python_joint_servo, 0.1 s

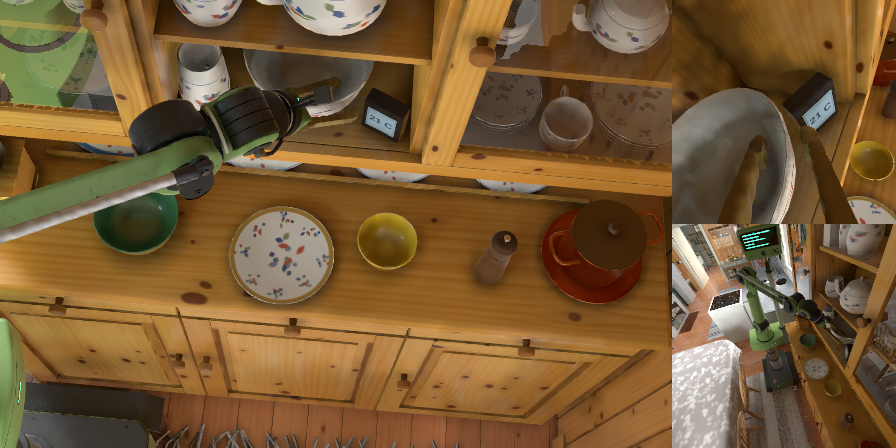R joints -32 7 100 18 43 -6, 699 489 417, 50 56 -66, 57 -79 -23, 38. Torso joints 315. Camera 687 -266 1727, 2 38 -92, 100 8 5
arm.servo_j([-0.564, 0.117, 1.752, 0.311, 0.745, -0.103])
arm.gripper.move(0.038)
torso.move(0.315)

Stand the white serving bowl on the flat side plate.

arm.servo_j([-0.565, 0.121, 1.753, 0.311, 0.745, -0.102])
